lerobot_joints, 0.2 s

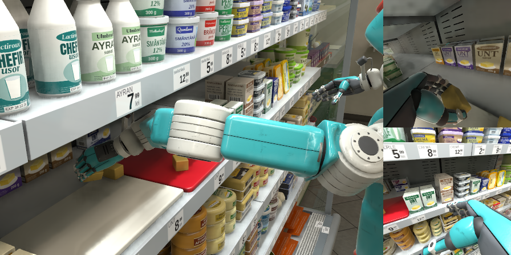R joints 63 46 -37 101 -99 61 -118, 407 -79 150, 0 82 -57, 100 0 -1, 63, tips 10 -8 81, 14 69 82, 3 70 83, -8 70 80, -19 69 68. L joints -48 110 27 79 45 -61 145, 372 495 68, 59 27 -76, 27 -95 -13, 35, tips 9 -4 82, 14 -48 83, 2 -49 83, -9 -50 80, -18 -56 72. Torso joints 590. Camera -401 533 421, 89 -30 -34, -32 -95 0
{"right_j1.pos": 62.7, "right_j2.pos": 46.0, "right_j3.pos": -37.5, "right_j4.pos": 100.8, "right_j5.pos": -99.4, "right_j6.pos": 60.7, "right_j7.pos": -118.5, "right_grip.pos": 100, "right_thumb_x.pos": 9.8, "right_thumb_y.pos": -7.6, "right_thumb_z.pos": 81.3, "right_index_x.pos": 13.9, "right_index_y.pos": 69.4, "right_index_z.pos": 82.1, "right_middle_x.pos": 2.6, "right_middle_y.pos": 69.8, "right_middle_z.pos": 82.7, "right_ring_x.pos": -8.3, "right_ring_y.pos": 70.1, "right_ring_z.pos": 80.3, "right_little_x.pos": -18.6, "right_little_y.pos": 68.6, "right_little_z.pos": 67.6, "left_j1.pos": -47.9, "left_j2.pos": 110.4, "left_j3.pos": 27.4, "left_j4.pos": 79.5, "left_j5.pos": 44.7, "left_j6.pos": -61.2, "left_j7.pos": 145.4, "left_grip.pos": 56, "left_thumb_x.pos": 9.0, "left_thumb_y.pos": -3.6, "left_thumb_z.pos": 82.3, "left_index_x.pos": 13.7, "left_index_y.pos": -48.4, "left_index_z.pos": 83.0, "left_middle_x.pos": 2.3, "left_middle_y.pos": -49.2, "left_middle_z.pos": 82.5, "left_ring_x.pos": -8.7, "left_ring_y.pos": -49.6, "left_ring_z.pos": 79.8, "left_little_x.pos": -18.3, "left_little_y.pos": -56.0, "left_little_z.pos": 72.0, "t1.pos": 589.5}

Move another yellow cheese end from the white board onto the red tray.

{"right_j1.pos": 62.7, "right_j2.pos": 46.0, "right_j3.pos": -37.5, "right_j4.pos": 100.9, "right_j5.pos": -99.5, "right_j6.pos": 60.7, "right_j7.pos": -118.4, "right_grip.pos": 100, "right_thumb_x.pos": 9.8, "right_thumb_y.pos": -7.6, "right_thumb_z.pos": 81.3, "right_index_x.pos": 13.9, "right_index_y.pos": 69.4, "right_index_z.pos": 82.1, "right_middle_x.pos": 2.6, "right_middle_y.pos": 69.8, "right_middle_z.pos": 82.7, "right_ring_x.pos": -8.3, "right_ring_y.pos": 70.0, "right_ring_z.pos": 80.3, "right_little_x.pos": -18.6, "right_little_y.pos": 68.6, "right_little_z.pos": 67.6, "left_j1.pos": -50.5, "left_j2.pos": 114.7, "left_j3.pos": 29.1, "left_j4.pos": 81.6, "left_j5.pos": 45.0, "left_j6.pos": -57.1, "left_j7.pos": 145.4, "left_grip.pos": 33, "left_thumb_x.pos": 9.8, "left_thumb_y.pos": -22.0, "left_thumb_z.pos": 80.3, "left_index_x.pos": 13.7, "left_index_y.pos": -37.7, "left_index_z.pos": 80.1, "left_middle_x.pos": 2.5, "left_middle_y.pos": -45.1, "left_middle_z.pos": 81.5, "left_ring_x.pos": -8.5, "left_ring_y.pos": -47.6, "left_ring_z.pos": 79.7, "left_little_x.pos": -18.2, "left_little_y.pos": -56.0, "left_little_z.pos": 72.0, "t1.pos": 589.5}
